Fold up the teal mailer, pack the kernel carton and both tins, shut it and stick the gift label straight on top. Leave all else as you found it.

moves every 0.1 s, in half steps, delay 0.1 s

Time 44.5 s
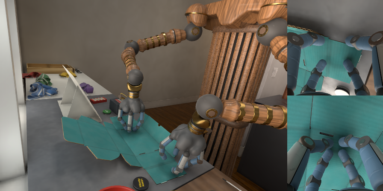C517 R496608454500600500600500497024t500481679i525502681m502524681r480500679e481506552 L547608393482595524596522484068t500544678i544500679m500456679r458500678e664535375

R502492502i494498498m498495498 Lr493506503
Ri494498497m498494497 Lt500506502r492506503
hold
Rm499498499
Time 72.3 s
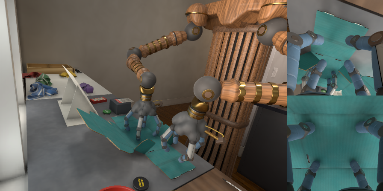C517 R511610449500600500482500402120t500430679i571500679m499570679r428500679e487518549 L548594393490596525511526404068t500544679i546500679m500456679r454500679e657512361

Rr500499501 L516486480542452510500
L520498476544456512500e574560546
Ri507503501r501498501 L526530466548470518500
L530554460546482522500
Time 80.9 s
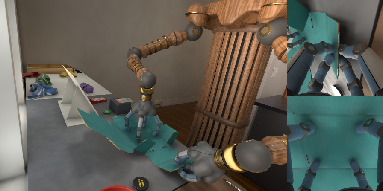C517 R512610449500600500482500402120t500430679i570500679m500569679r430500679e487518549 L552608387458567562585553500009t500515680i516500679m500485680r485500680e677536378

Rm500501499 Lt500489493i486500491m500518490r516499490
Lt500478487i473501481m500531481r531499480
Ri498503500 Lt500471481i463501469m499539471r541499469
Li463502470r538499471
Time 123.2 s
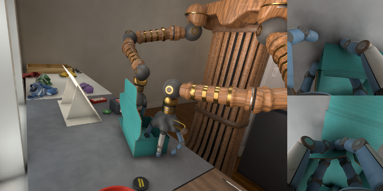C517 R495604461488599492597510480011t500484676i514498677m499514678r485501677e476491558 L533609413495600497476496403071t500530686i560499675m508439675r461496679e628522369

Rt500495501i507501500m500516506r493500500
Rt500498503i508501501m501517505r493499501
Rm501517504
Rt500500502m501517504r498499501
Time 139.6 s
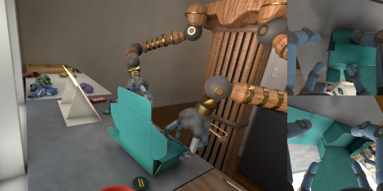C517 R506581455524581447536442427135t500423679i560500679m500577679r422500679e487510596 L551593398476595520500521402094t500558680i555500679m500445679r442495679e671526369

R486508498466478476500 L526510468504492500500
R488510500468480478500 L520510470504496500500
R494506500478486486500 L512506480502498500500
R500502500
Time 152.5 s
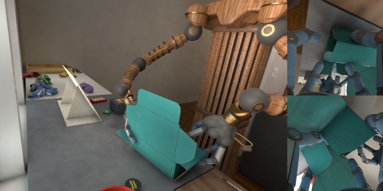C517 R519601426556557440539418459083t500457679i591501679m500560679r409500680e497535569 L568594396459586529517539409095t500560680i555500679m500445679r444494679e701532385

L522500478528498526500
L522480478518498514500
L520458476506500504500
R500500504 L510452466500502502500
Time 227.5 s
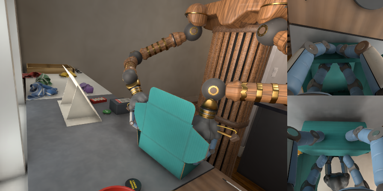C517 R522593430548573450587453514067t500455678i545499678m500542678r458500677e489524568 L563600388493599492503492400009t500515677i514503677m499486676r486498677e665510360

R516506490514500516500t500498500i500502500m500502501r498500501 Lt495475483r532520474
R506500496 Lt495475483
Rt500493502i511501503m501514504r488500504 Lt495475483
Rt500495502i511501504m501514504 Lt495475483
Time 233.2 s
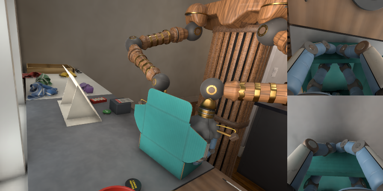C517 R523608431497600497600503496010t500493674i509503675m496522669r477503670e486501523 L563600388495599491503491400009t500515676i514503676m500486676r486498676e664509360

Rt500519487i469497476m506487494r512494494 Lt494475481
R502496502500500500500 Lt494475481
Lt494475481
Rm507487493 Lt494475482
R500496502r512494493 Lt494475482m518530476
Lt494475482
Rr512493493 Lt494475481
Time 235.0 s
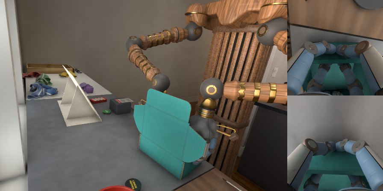C517 R523608431497600497600503497014t500490676i511502677m496523671r476503671e486501523 L563600388495599491503491400009t500515676i514503676m499486676r486498676e663509360

Rt500498499i503501499m500504500r496500500 Lt494475482
Rt500486501i514500501m502512504r489498504 Lt494475482
Rt500480502i520500502m503513506r487498506 Lt494475482
Rt500481503i520499503m503511506r489497506 Lt494475482
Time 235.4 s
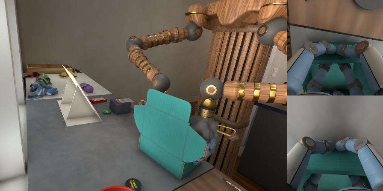C517 R524609430497600497600503497023t500485676i515501676m496528672r471503671e487501522 L563600388495599491503491400009t500515676i514503676m499486676r486498676e663510360

Rt500492502i509499502r494498504 Lt494475482
Rt500500501i501499501m501501502r498499502 Lt494475482
Rm501499501r501500501 Lt494475482
Rm501497501r503500501 Lt494475482
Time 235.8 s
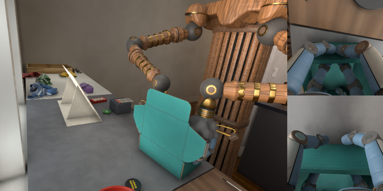C517 R524609430497600497600503497050t500469678i532500678m499539678r460500678e487502522 L563600388495599491503491400009t500515676i514503676m499486676r486498676e663510360

Rm501496500r504500500 Lt494475482
Rm500496500r505500500 Lt494475482
R498498504m500496500r505500500 Lt494475482
Rm500496500r505500500 Lt494475482
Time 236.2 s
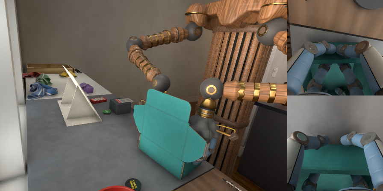C517 R524609430497600497600503497045t500470678i530500678m500535678r464500678e487502522 L563600388495599491503491400009t500515676i514503676m499486676r486498676e663510360

Rm500496500r505500500 Lt494475481
Lt494475482
Lt494475482
R502492502 Lt494475482
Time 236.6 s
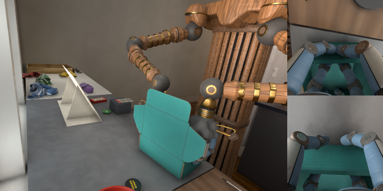C517 R523609431497600497600503497041t500470678i530500678m500531679r469500679e486502523 L563600388495599491503491400009t500515676i514503676m499486676r486498676e663510360

R502474502 Lt494475481
R502452502498500502500 Lt494475481
R502432502 Lt494475482
R502424502e488458498 Lt494475482
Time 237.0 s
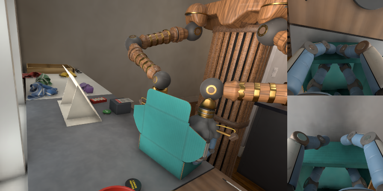C517 R524603430496600496600504497040t500470678i530500678m500530678r470500678e485499523 L563600388495599491503491400009t500515676i514503676m499486676r486498676e663510360

R502426502e490458496 Lt494475482
R506440496504500502500e498464484 Lt494475482
R522470480512500508500e520474440 Lt494475482
R532496470514500512500 Lt494475482
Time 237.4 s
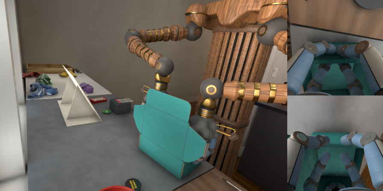C517 R524588430495600497600505497040t500470678i530500678m500530678r470500678e483490523 L563600388495599491503491400009t500515676i514503676m499486676r486498676e663509360

R524508478510500510500 Lt494475482
R508510494 Lt494475482
Lt494475482
Lt494475482
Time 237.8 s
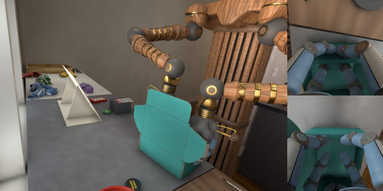C517 R528589425489599504599511497040t500470678i530500678m500530678r470500678e488489511 L563600387495599491503491400009t500515676i514503676m499486676r486498676e663510360

Lt494475482
Lt494475482
Lt494475482
Lt494475482
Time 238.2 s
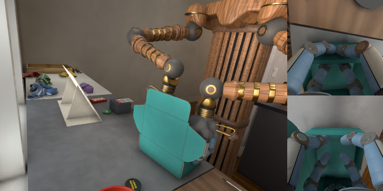C517 R528589426489599504599511497040t500470678i530500678m500530678r470500678e488489511 L563600388495599491503491400009t500515676i513503676m499486676r486498676e663510360

Lt494475482
Lt494475482
Lt494475482
Lt494475482
Lt494475482
Lt494475482
R502502502 Lt494475482
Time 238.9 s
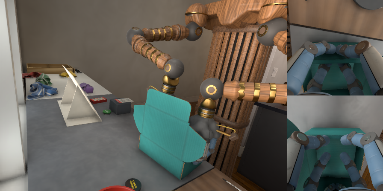C517 R528589426489599504599511497040t500470678i530500678m500530678r470500678e488489511 L563600388495599491503491400009t500515676i514503676m499486676r486498676e663510360

R500508500 Lt494475482
R500512502500502500500 Lt494475482
R500512502 Lt494475482
R502512502i500500501 Lt494475482
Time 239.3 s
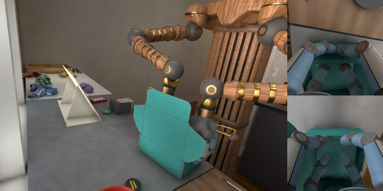C517 R528591425489599504599511496040t500470678i530500678m500530678r470500678e489490511 L563600388495599491503491400009t500515676i514503676m499486676r486498676e663510360

R500514502 Lt494475482
R500514502 Lt494475482
R500514502i501501502 Lt494475482
Ri504501503 Lt494475482
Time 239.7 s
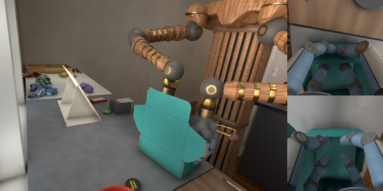C517 R528592426489599505599511496040t500470678i529500677m500530678r470500678e489491510 L563600388495599491503491400009t500515676i513503676m499486676r486498676e663510360

Rt500503499i498500500m500495498r505500498 Lt494475482
Rt500508497i492500497m500489495r511500495 Lt494475482
Rt500511495i487500495m500485493r515500493 Lt494475482
Rt500508496 Lt494475482
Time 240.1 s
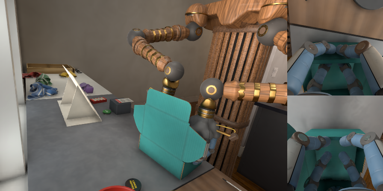C517 R528592425489599505599512496029t500475677i525500675m500523676r477500675e489491510 L563600388495599491503491400009t500515676i514503676m499486676r486498676e663510360

R504500504t500502499i496500498m500496498r504500498 Lt494475482
R506488506t500493503i507500503m500508504r492500504 Lt494475482
R504478504t500488505i515500506m500516507r484500507 Lt494475482
R502472504t500488504i515500506m500516506r483500506 Lt494475482
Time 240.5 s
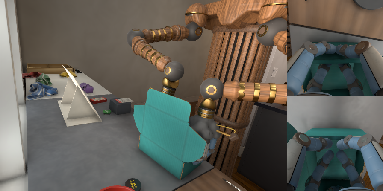C517 R528591425489599504599511496024t500476676i521500674m500520674r480500674e489491511 L563600388495599491503491400009t500515676i514503676m499486676r486498676e663510360

R500478504 Lt494475482
Lt494475482
Lt494475482
Lt494475482
R500498502 Lt494475482
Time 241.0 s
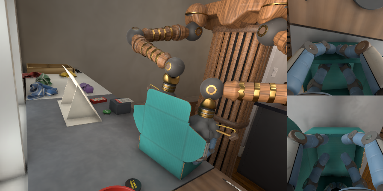C517 R528588425489599504599511496047t500466679i533500679m500533679r466500679e488489511 L563600388495599491503491400009t500515676i514503676m499486676r486498676e663510360

Lt494475482
Lt494475482
R500498504 Lt494475482
R498498504 Lt494475482
Lt494475482
Lt494475482
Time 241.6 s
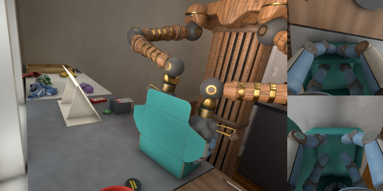C517 R528588426489599504599511496048t500466679i533500679m500533679r466500679e488489511 L563600388495599491503491400009t500515676i514503676m499486676r486498676e663510360

Lt494475482
R494490514t500504500i496500500m500496500r504500500 L498498504t494475482
R474462546t500509500i490500500m500491500r509500500e474470540 L490498510500502500500t494475482
R450444578t500512500i488500500m500488500r512500500e456458578 L482498518t494475482
R431456594500502496500t500512500i487500500m500487500r512500500e455468600 L476498524498504500500t494475482
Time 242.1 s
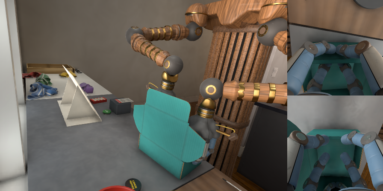C517 R525584429489599504599511496041t500470679i530500679m500530679r469500679e485486516 L562600388494599491503491400009t500515676i514503676m499486676r486498676e662510360

R419476595500504494500t500512500i488500500m500487500r513500500e461482610 L472498526498506500500t494475482
R411490591500506494500t500505497i492500496m500492496r508500496e469488610 L470498524498506498500t494475482
R409498589502506494500t500501500i498500499m500498499r502500499e477494608 L470500526500504498500t494475482
R409502587502506492500t500501500i498500499m500498499r502500499e483492608 L468500528500504500500t494475482
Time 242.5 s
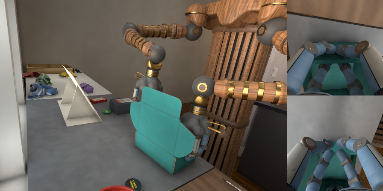C517 R508578449492600503599508494012t500484678i516500679m500516679r483500679e476480540 L556600393495599491499491400009t500515676i514503676m499486676r486498676e655511360

R409502587502504492500t500511496i485500493m500485493r515500493 L466498528500506500500t494475482
R409500589502504494500t500521487i471500481m500471481r529500481 L464498530500506500500t494475482
R409500589500506494500t500500501i501500502m500501502r499500502e501496594 L464498528498506500500t494475482
R409502587500506496500t500498501i502500501m500502501r498500501e505494590 L466498528498506500500t494475482
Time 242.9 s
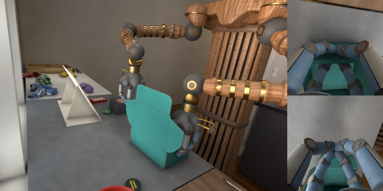C517 R491579465497600504600503491003t500488677i511500676m500511676r489500676e474479564 L550600398495599492496491400009t500515676i514503676m499486676r486498676e646512361

R409502587500506496500t500495502i505500503m500505503r494500503e508496580 L468498526500506500500t494475482
R411502587500506494500t500499500i500501500m500500501r499500500e510498574 L472498524500506500500t494475482
R411500587500506494500t500507497i491500495m500491495r509500496e510496562 L476498522t494475482
R411500585500506494500t500515492i479500487m500479487r521500488e512500558 L478498520500504500500t494475482
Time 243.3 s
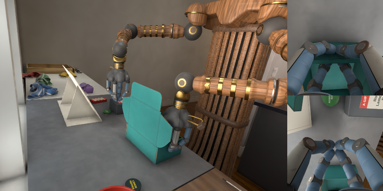C517 R471579484501600504599499486009t500485678i514500678m500514678r486500678e476477583 L542600404494599492492491401009t500515676i514503676m499486676r486498676e637513363

R420500574500504496500t500498502i502500502m500501501r497500502e510500542 L484498514t494475482
R456500542t500498501i502500501m500501501r497500501e504500516 L494500508t494475482
R490498512502502500500t500497502i503500502m500503502r497500502e500504498 L500500502t494475482
Rt500500501 Lt494475482
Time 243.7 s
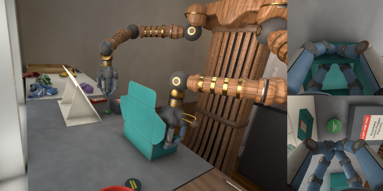C517 R452580501506600503598494483007t500486679i513500678m500512678r487500678e478477594 L538600408494599492489491401009t500515676i514503676m499486676r486498676e632514364

Lt494475482
Rt500501500 Lt494475482
Lt494475482
R504498498 L504498500t494475482
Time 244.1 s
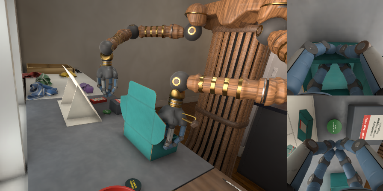C517 R453580501506600504598495482008t500486679i514500679m500513679r486500679e478477594 L538600408494599492489491401009t500515676i514503676m499486676r486498676e632514364

L504498498t494475482
R504498498 Lt494475482
Lt494475482
Lt494475482
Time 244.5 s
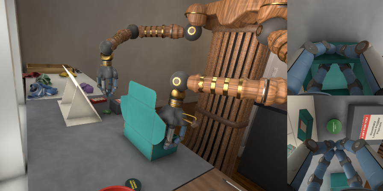C517 R453580501506600504598495482007t500487679i514500679m500513679r486500679e478477593 L538600407494599492489491401009t500515676i514503676m499486676r486498676e633514364

L502500500498500500500t496476483i469482475m516530477r532518475
Lt497488493i483491490m507516491r517509490
Lt500501500i499500500m500501500r501500500
L502502500i501500500m500499500r499500500
Lt500501500i502499500m501498500r499500500
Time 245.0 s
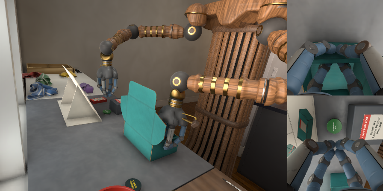C517 R453580501506600504598495482007t500487679i514500679m500513679r486500679e478477593 L538600407494599491489491401010t500516677i514504677m499486677r486497677e633514364

Lt500501499i502498499m501498499r498501499
Lt500503500i503498500m502497500r497501500
Lt500510501i512497501m502489501r488503501
Lt500513502i515496502m502486502r486504502
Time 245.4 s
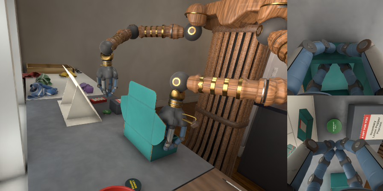C517 R453580501506600504598495482007t500487679i514500679m500513679r486500679e478477593 L538601407494599491489490401017t500519677i517504676m499483677r483497677e632514364

R504498500 Lt500508501i513496502
Lt500502501i505498502m500495502r496501501
Li500500501
Lm500501500
Lt500501500i500501500m500500499r499500500
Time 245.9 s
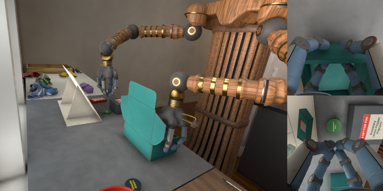C517 R453580501506600504598495482007t500487679i514500679m500513679r486500679e478477593 L538601407494599491489490401039t500529679i530500679m500470679r471500679e632514364

L504482498504506500500i501500500
L504456496510512496500m500499500
L502440494510512496500
L502440496
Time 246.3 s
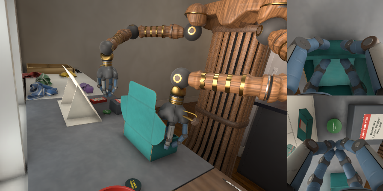C517 R453580501506600504598495482007t500487679i514500679m500513679r486500679e478477593 L538595407495600495484495401039t500530679i530500679m500471678r470500679e633511362

L492458512496502496500
L478484534486500488500
L476504536486498488500
L488512520492500494500
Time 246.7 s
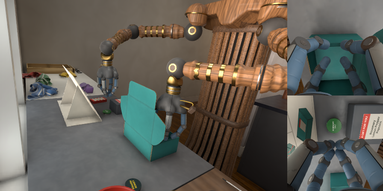C517 R453579501506600504598495482007t500487679i514500679m500513679r486500679e478477593 L535588411500600491482491402039t500530679i530500679m500470678r470500679e626506362

L500510504
hold
hold
L502500500
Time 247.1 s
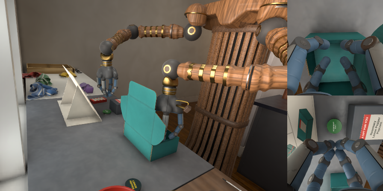C517 R453580501506600504598495482007t500487679i514500679m500513679r486500679e478477593 L534590412502599489482489402039t500530679i530500679m500470678r470500679e620507364

hold
L502502502
L502506502
L502510502
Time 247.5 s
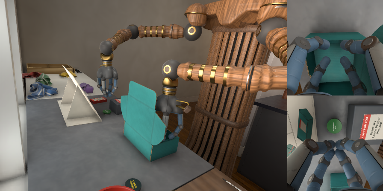C517 R453580501506600504598495482007t500487679i514500679m500513679r486500679e478477593 L534590412502599489482489402039t500530679i530500679m500470678r470500679e620507364

L502514502
L502518500
L502520498
L500520498
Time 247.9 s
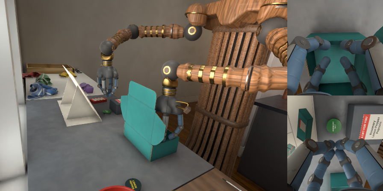C517 R453579501506600504598495482007t500487679i514500679m500513679r486500679e478477593 L535591412503599488482489402039t500529679i529501677m500470678r470500679e620507364

L500522500i502499503
Li503499502m500501499r502500499
L502520500t500496498i497499499m500507497r507500497
Lt500492497i492499497m500512495r512500495
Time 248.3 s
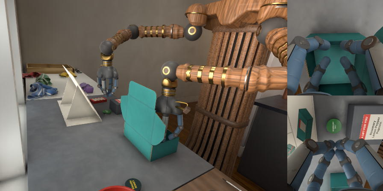C517 R453580501506600504598495482007t500487679i514500679m500513679r486500679e478477593 L534591412503599488482488402038t500529678i529500676m500471678r471500678e619508365

Lt500489495i487500495m500515493r515500493
Lt500488495i485500494m500515493r515500493
L504516506504500502500t500492497i491500496m500509496r509500496
Lt500512506i512500507m500485507r485500507
